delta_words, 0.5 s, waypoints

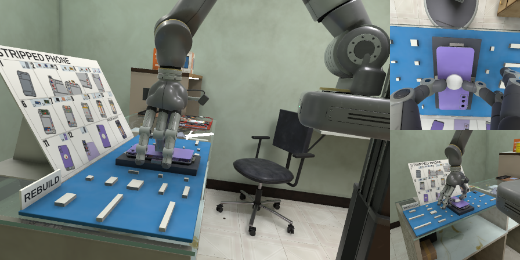R -62 188 618, 0 100 0, -12 0 -99, 30, tips 0 -29 158, 30 106 170, 0 24 160, -30 105 170. Base. Camera 240, 2 21 98, 100 -10 0

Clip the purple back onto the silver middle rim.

R down 7 tipaway 0 close 15t500502499i500500500m500497499r500500500 B500500500
